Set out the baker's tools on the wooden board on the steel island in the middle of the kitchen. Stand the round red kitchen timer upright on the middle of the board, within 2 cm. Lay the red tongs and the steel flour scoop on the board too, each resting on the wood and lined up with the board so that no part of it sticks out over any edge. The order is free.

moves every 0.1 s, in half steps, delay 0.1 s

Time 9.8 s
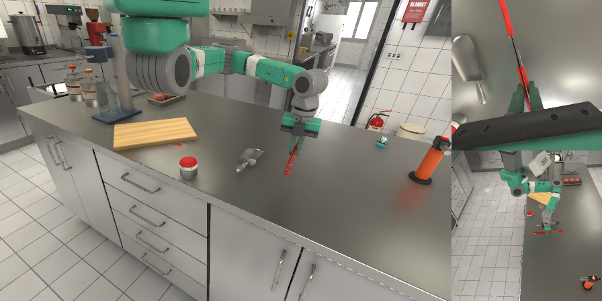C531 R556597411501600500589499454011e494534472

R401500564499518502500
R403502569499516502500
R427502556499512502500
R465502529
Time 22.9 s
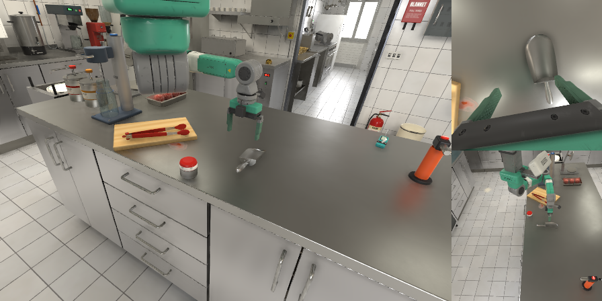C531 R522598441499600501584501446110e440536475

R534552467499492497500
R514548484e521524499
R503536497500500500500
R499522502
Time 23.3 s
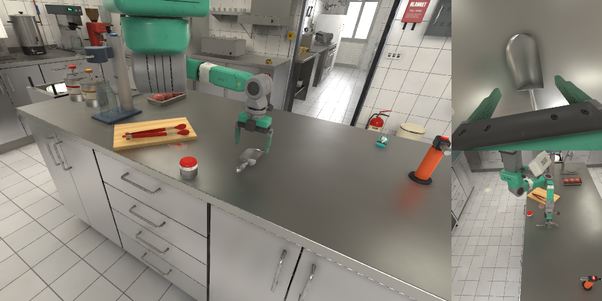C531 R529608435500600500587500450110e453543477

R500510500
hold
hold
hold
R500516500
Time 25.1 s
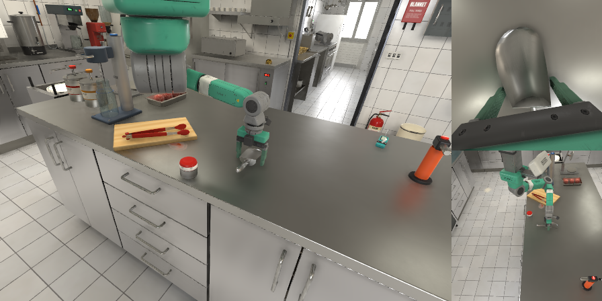C531 R529622435500600500586500449080e453550475

R500500500500500500490
R500500500500500500490
R500486500500500500490
R500462500
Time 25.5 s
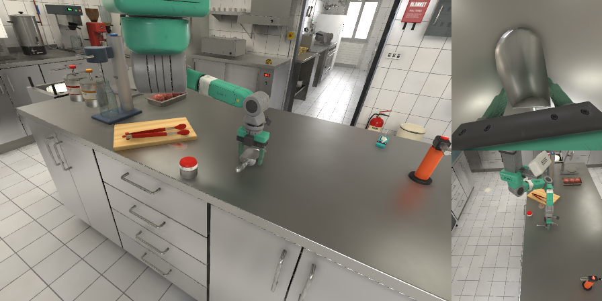C531 R529621435500600500586500449072e453550475

R494434504e493460508
R486410510e482442509
R468408525499506502500
R446422541499512502500
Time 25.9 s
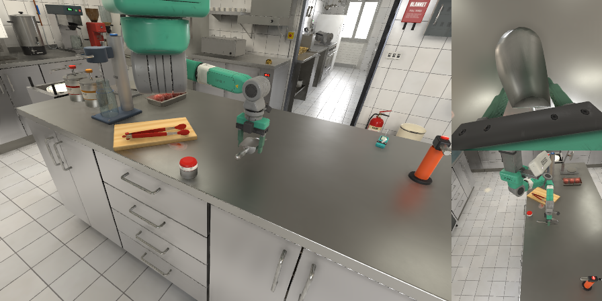C531 R526605437501600500585500448072e448540476

R423444555500514500500
R412468564500516500500
R406488568499518502500
R407496571499518502500e385476445
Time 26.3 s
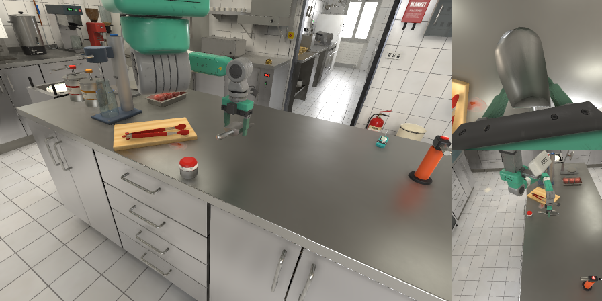C531 R511597448501600500580499440072e430534472

R406500568500518500500e392476437
R408500569500518500500
R405500570502518501500
R405500570502520501500
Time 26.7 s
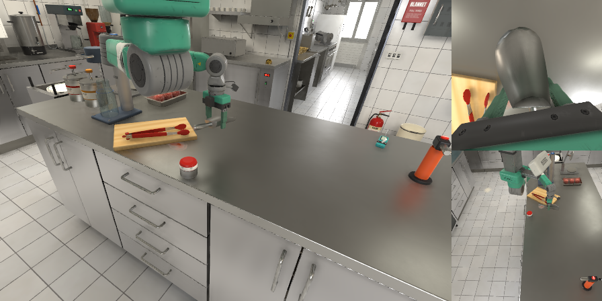C531 R491597463501600499571499429072e407530459

R408500569502518501500
R407498571501518503500e449486443
R408498569501518503500e456486448
R405500570500520500500e465486453
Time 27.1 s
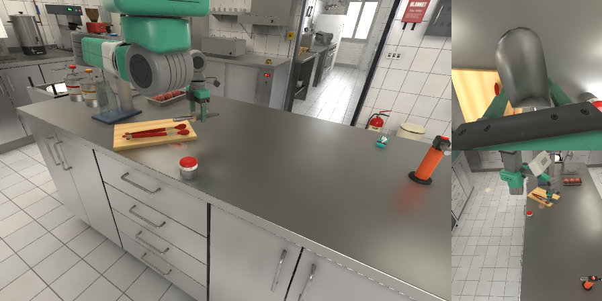C531 R472597477500600500560499420072e393528445

R406500568500518500500
R407498571502518501500
R407500571502518501500
R407502571502520501500e489498482
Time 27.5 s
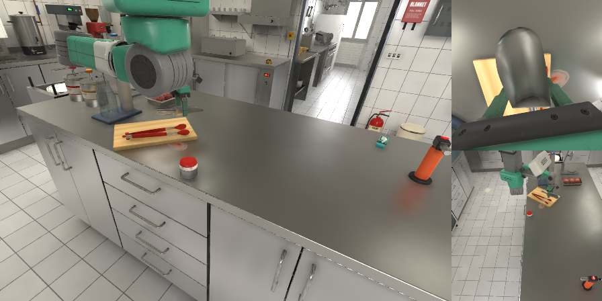C531 R452597491501600499549499413072e387527436

R410506567501518503500e493500489
R415514565501512503500e497508497
R434524552502508501500e501512503
R460532531
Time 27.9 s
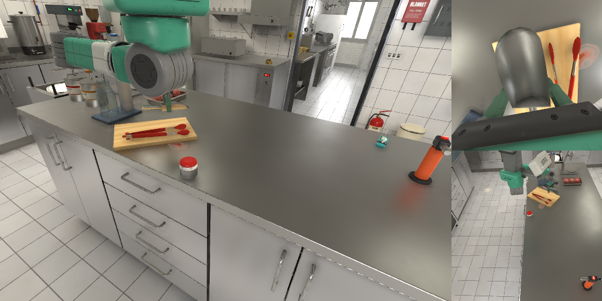C531 R433599505501600499539499408072e385528434

R482530515
R496520507
R499510502
hold
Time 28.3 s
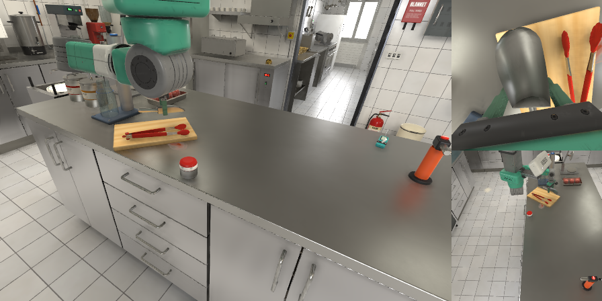C531 R429604508501600500538500407072e385531434

hold
hold
R502522501
R502542501499500502500
R504550499
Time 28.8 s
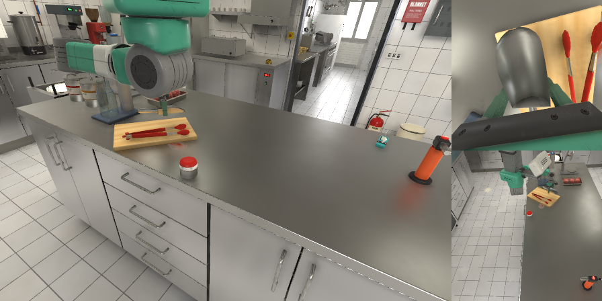C531 R429606508500600500538500407072e385532434

R504544501
R502534501
R500522500
R500512500
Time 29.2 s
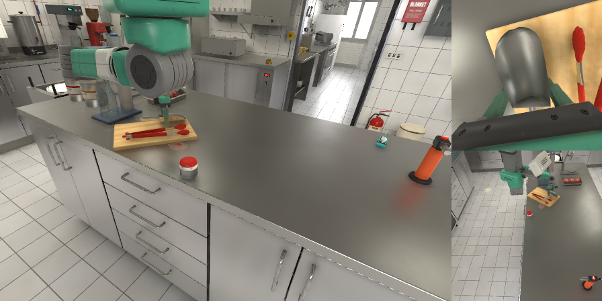C531 R430616508500600500538500407072e387538435

hold
hold
R500500500
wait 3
R500500500500500500528
hold
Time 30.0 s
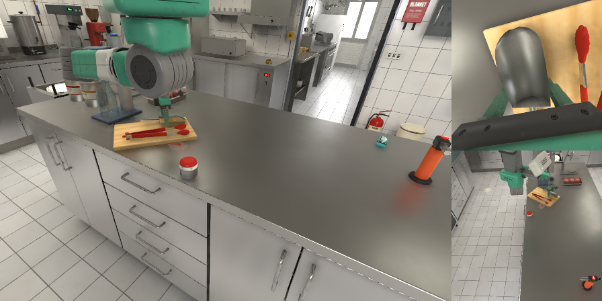C531 R430617508500600500538500407072e387538435

hold
hold
R500492500
R500472500
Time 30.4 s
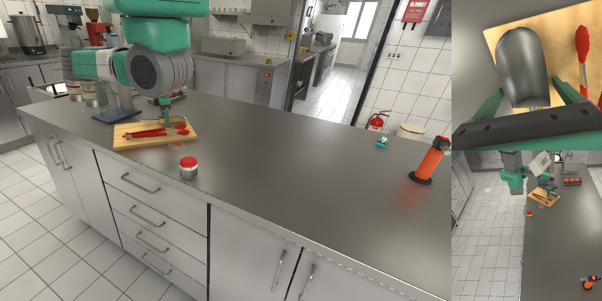C531 R430617508500600500538500407100e387538435

R504448495
R515430486
R535428471e494458494
R554442452498502499500e494462494
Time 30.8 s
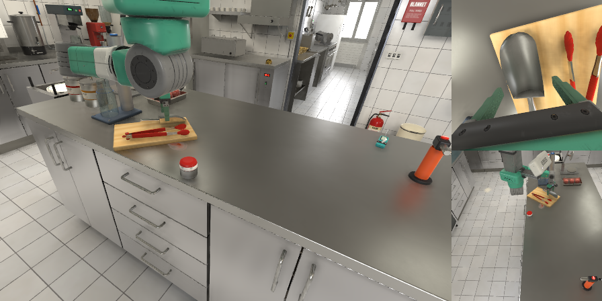C531 R431607507500600500538500407100e386534434

R570464435e496476494
R581486426498502499500e500492500
R583498426e504500508
R581506428498504499500e508504515
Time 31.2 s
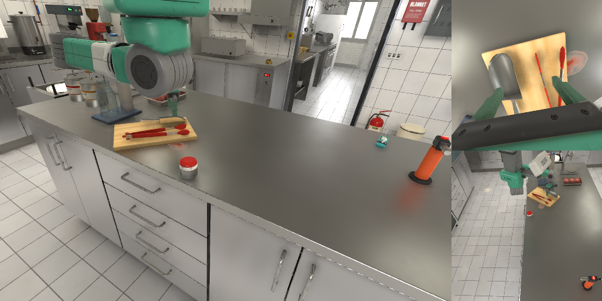C531 R444598495499600500537500407100e385528433

R572506435
R557506449
R537504466
R516502482
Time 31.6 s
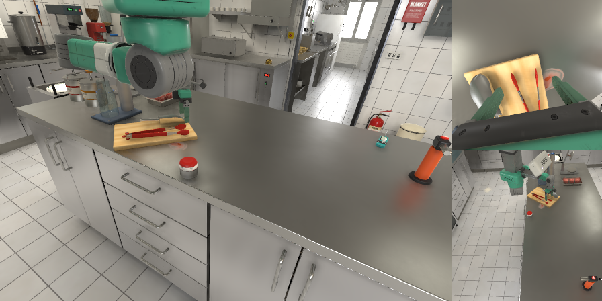C531 R459599482499600500535500406100e387529436

R506500496
hold
hold
B499499498
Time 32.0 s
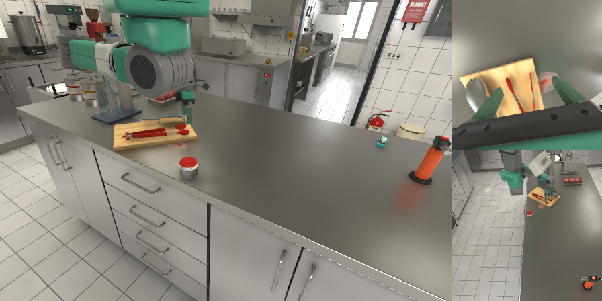C531 R461599480500600499535500406100e387530437

B492495490
B481490477
B470484463
B461478451
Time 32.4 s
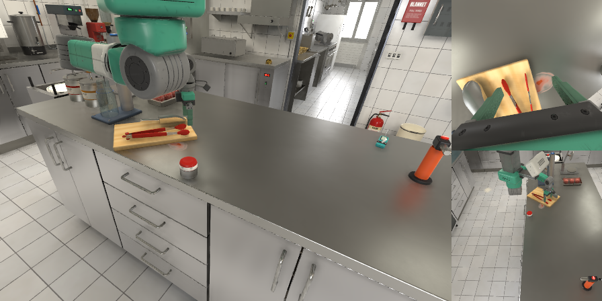C531 R463599475500600499531500405100e387530436

B453472442
B449466436
B448461432
B449459430
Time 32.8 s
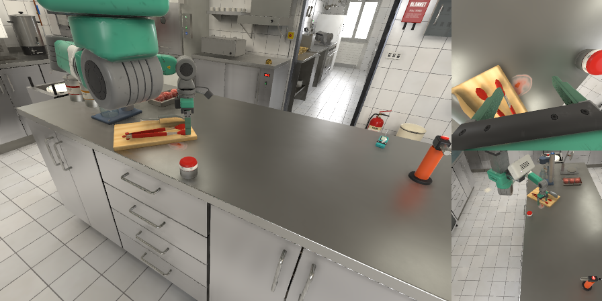C531 R467599452499600499514500401100e385530428

B453458432
B459459437
B467463446
B475469455
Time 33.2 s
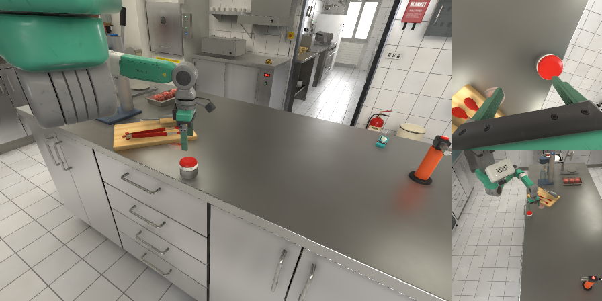C531 R470600424499600500495499400100e385530417

B482477468
B490486481
hold
hold
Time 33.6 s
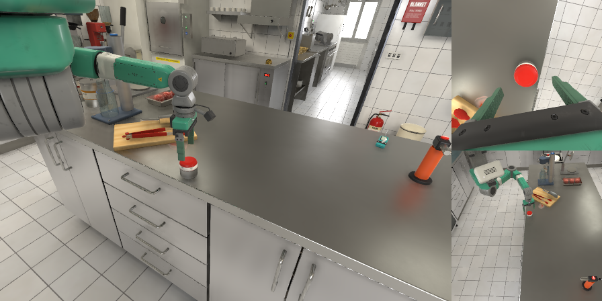C531 R471600411499600500486500401100e386530410

hold
hold
hold
hold
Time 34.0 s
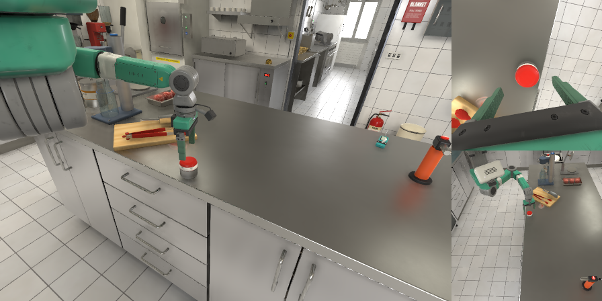C531 R472600412499600500486500401100e386530410

R500518500
R501540498
R501562498
R501574498501500498500
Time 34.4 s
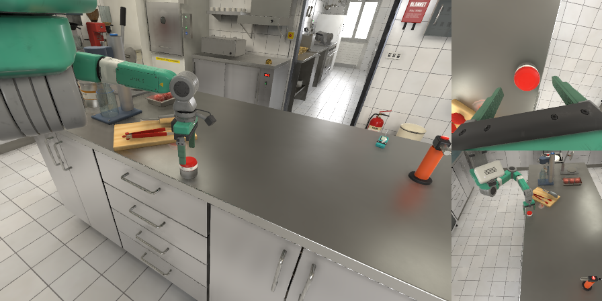C531 R472605412499600500486499401100e386532410

R501574498
R501564498
R500544500
R501530498
